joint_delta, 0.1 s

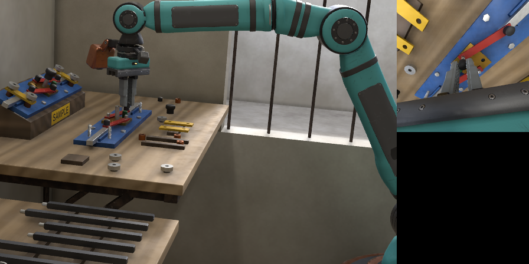R joints -13 24 72 0 84 43, 875 192 77, 0 0 -100, 50 87 0, 14. Camera 251 1839 447, 24 -94 -24, -96 -26 7

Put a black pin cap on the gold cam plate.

R501501500498497500486
